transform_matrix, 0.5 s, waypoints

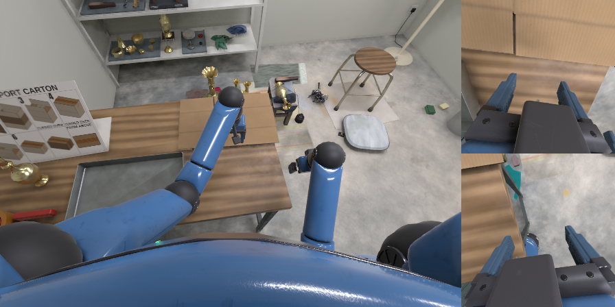R 410 -274 103, 27 -7 -96, 9 -99 10, 94. L 532 -2 108, 1 0 -100, 1 -100 0, 76. Base. Head 0 62. Camera 95 0 806, 47 0 -88, 0 -100 0
right matrix: 0.957 0.092 0.275 0.410 0.116 -0.991 -0.073 -0.274 0.266 0.102 -0.959 0.103; gripper: 0.094
left matrix: 1.000 0.009 0.007 0.532 0.009 -1.000 -0.001 -0.002 0.007 0.001 -1.000 0.108; gripper: 0.076
base: 0.000 0.000 0.000
head: -0.001 1.081

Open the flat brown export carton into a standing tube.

right matrix: 0.709 0.562 0.427 0.463 0.654 -0.750 -0.098 -0.209 0.265 0.348 -0.899 0.098
left matrix: 0.999 0.037 0.023 0.532 0.037 -0.999 -0.002 0.045 0.023 0.002 -1.000 0.091; gripper: 0.072
base: 0.000 0.000 -0.001
